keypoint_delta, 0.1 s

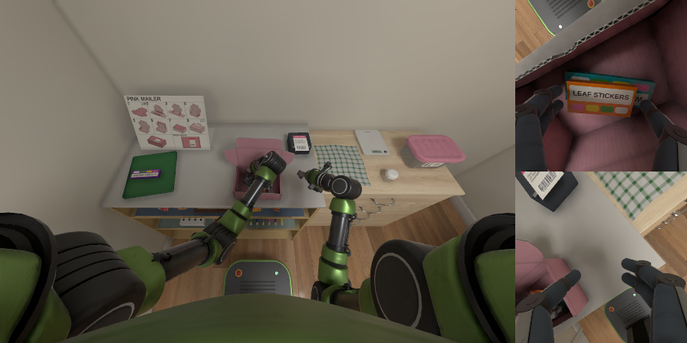R 231 685 383, 2 91 41, 82 22 -53, 58, tips 0 -38 145, 12 37 146, -12 37 147. L 4 765 426, 0 100 0, -81 0 58, 110, tips 0 65 145, 12 -62 147, -12 -62 146. Base. Head 0 57. Camera 1670, 0 84 54, 100 0 0

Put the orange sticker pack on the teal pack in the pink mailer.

R500500500497499502504501497i500500500m500500501 L492449492509499493492499505t500492502i500503501m500505501 B500500500 E501500
